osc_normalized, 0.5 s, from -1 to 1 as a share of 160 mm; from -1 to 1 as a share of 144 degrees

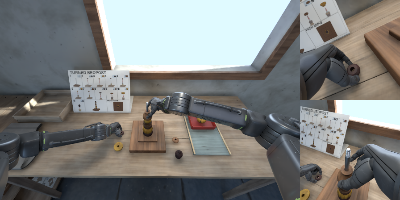R 522 10 1009, -2 57 -82, 100 4 0, 37, tips 13 5 105, 13 73 106, 6 36 62, -9 34 55, -18 33 49. L 541 181 792, 3 -31 -95, -100 -9 0, 18, tips 13 -17 104, 13 -58 105, 6 -37 57, -8 -34 51, -18 -33 46. Base. Head 0 42. Camera 138 1 1433, 74 0 -67, 0 -100 0

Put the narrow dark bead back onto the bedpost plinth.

[-0.022, -0.271, -0.005, -0.026, -0.004, 0.000, 0.09, 0.000, -0.002, 0.000, 0.000, -0.001, 0.001, -0.006, -0.003, 0.003, 0.006, 0.000, -0.001, 0.004, -0.002, 0.007, -0.008, -0.022, 0.514, 0.000, 0.000, 0.000, 0.94, 0.000, 0.000, 0.000, 0.000, 0.000, 0.000, 0.000, 0.000, -0.007, 0.000, -0.006, -0.003, -0.001, -0.007, -0.004, 0.000, 0.000, 0.000, 0.000, 0.000]
